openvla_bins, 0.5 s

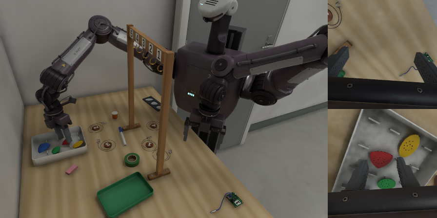R -427 125 931, 9 87 48, 85 18 -49, 47. L 138 118 788, -7 84 54, 95 22 -21, 110. Base. Camera 676, 7 -84 -55

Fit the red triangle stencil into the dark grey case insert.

129 133 134 128 128 128 109 128 128 128 128 128 128 255 128 128 128
